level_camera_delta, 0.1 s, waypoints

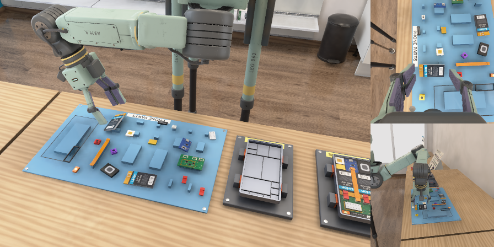R -203 516 651, 39 91 -12, -30 0 -95, 77. Camera 1433, 0 66 75, 100 0 0

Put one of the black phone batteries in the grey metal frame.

R504516500500499500500
